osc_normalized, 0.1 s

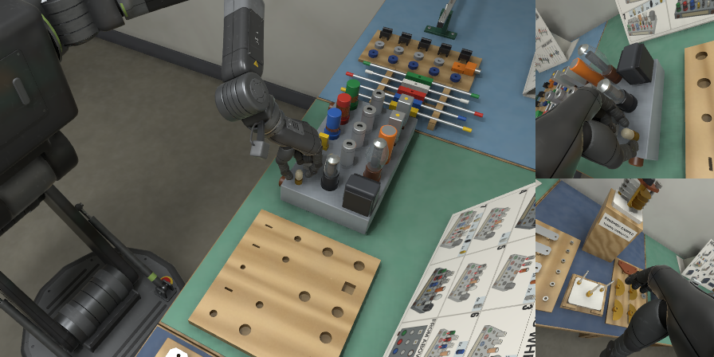R 443 -353 247, 0 0 -100, 98 -19 0, 96, tips 15 -12 123, 21 106 124, 4 106 125, -13 107 122, -28 104 102. L 482 300 69, 0 0 -100, -77 -64 0, 11, tips 16 -28 124, 15 -66 125, 7 -43 73, -10 -40 66, -21 -39 59. Base. Camera 773 -259 807, -35 54 -77, 84 54 -1

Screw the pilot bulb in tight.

[0.000, 0.000, 0.000, 0.000, 0.000, 0.000, -1.00, 0.000, 0.000, 0.000, 0.000, 0.000, 0.000, 0.000, 0.000, 0.000, 0.000, 0.000, 0.000, 0.000, 0.000, 0.000, -0.005, 0.004, 0.000, 0.000, 0.000, 0.000, 0.77, 0.000, 0.000, 0.000, 0.000, 0.000, 0.000, -0.006, -0.006, 0.009, 0.000, 0.000, 0.000, 0.000, 0.000, 0.000, 0.000, 0.000, 0.000]
